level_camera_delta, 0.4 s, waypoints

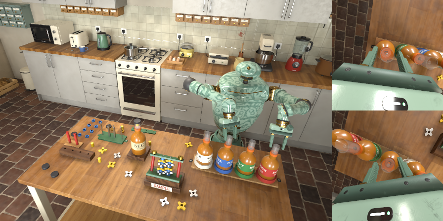R 395 843 1020, 11 92 -37, -94 -2 -33, 54. L 642 843 948, -11 92 -37, -96 0 29, 54. Base. Camera 1106, 1 54 84, 100 -2 0

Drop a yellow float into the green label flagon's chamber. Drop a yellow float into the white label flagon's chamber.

R492449511500504500484 L500448500500500500484 B500500500
